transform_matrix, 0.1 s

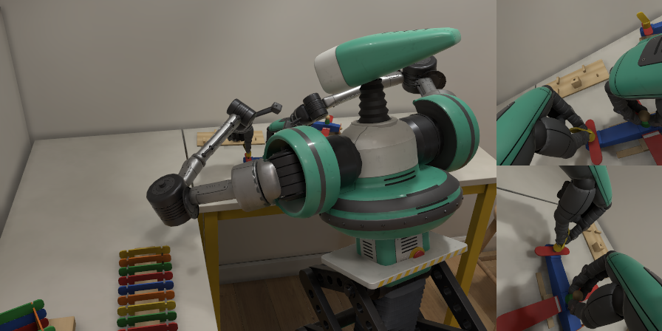R 513 0 54, 12 -2 -99, 92 38 10, 4, tips 15 36 124, 23 55 125, 6 54 125, -10 43 56, -22 42 50. L 548 86 73, 7 -20 -98, -97 23 -11, 0, tips 15 -41 124, 17 -52 126, 7 -45 62, -10 -43 56, -22 -42 51. Base. Camera -713 762 828, 76 -41 -50, -47 -88 1
right matrix: -0.374 0.920 0.117 0.513 0.925 0.379 -0.024 0.000 -0.066 0.100 -0.993 0.054; gripper: 0.004; thumb: 0.015 0.036 0.124; index: 0.023 0.055 0.125; middle: 0.006 0.054 0.125; ring: -0.010 0.043 0.056; little: -0.022 0.042 0.050
left matrix: -0.246 -0.967 0.067 0.548 -0.953 0.229 -0.200 0.086 0.178 -0.113 -0.977 0.073; gripper: 0.000; thumb: 0.015 -0.041 0.124; index: 0.017 -0.052 0.126; middle: 0.007 -0.045 0.062; ring: -0.010 -0.043 0.056; little: -0.022 -0.042 0.051
base: 0.000 0.000 0.000

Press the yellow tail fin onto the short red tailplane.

right matrix: -0.375 0.921 0.106 0.513 0.925 0.379 -0.029 -0.001 -0.067 0.087 -0.994 0.042; gripper: 0.000; thumb: 0.016 0.051 0.119; index: 0.022 0.049 0.123; middle: 0.006 0.046 0.121; ring: -0.010 0.043 0.055; little: -0.021 0.041 0.051
left matrix: -0.245 -0.967 0.065 0.550 -0.953 0.228 -0.200 0.086 0.179 -0.111 -0.978 0.066; thumb: 0.021 -0.067 0.112; index: 0.022 -0.025 0.111; middle: 0.007 -0.045 0.063; little: -0.021 -0.041 0.051
